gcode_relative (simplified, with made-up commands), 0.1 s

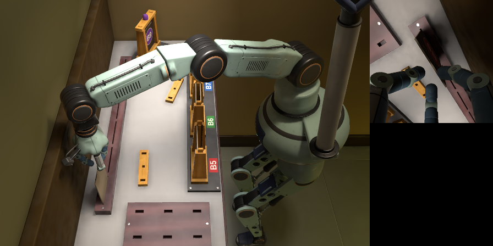R 599 295 174, -1 -1 -100, 51 -86 0, 20, tips 0 -19 146, 16 9 147, -15 9 146. Base. Camera 336 952 1095, 0 -66 -75, -100 0 -1

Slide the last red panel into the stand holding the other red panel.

G91 G1 X0.0 Y1.2 Z-11.0 A0.0 B0.0 C0.0 S20.7
